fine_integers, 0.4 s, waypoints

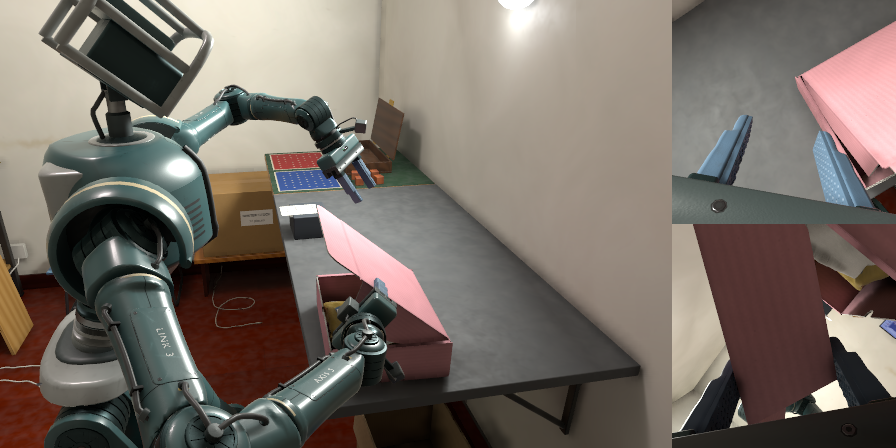R 418 -112 170, 27 95 -15, -64 6 -77, 70. L 494 197 267, 52 -18 -83, -67 -69 -27, 54. Base. Camera 202 -875 666, 19 90 -40, 98 -21 0
41768,-11232,17004,-15361,7992,2952,6976,49431,19734,26749,-26991,12188,-8922,5415,0,0,0

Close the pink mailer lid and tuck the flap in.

41778,-11233,16975,-15348,8070,2965,6490,46825,15612,30396,-25504,15489,-7066,6104,-2,16,0
